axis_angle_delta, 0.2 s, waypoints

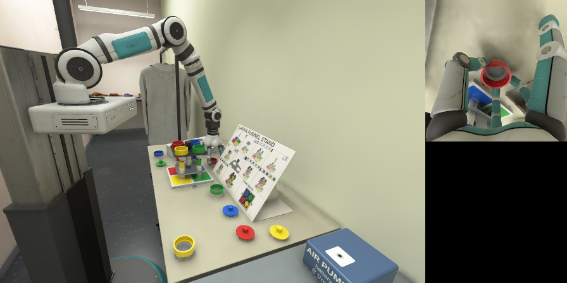R 514 302 30, 0 0 -100, 27 -96 0, 55, tips 0 -35 147, 100 -32 139, 21 28 147, -21 29 147, -105 -34 136. Base. Camera 442 -684 473, 7 94 -32, 100 -7 2

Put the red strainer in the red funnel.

position: 0.0 -0.1 1.2; rotation: -0.13 0.12 0.98 0.5; gripper: 4.0; thumb: 0.0 0.5 -0.2; index: -0.2 0.1 0.1; middle: -0.2 -0.4 -0.1; ring: 0.3 -0.4 -0.2; little: 0.1 0.0 0.1
base: 0.0 0.0 0.0
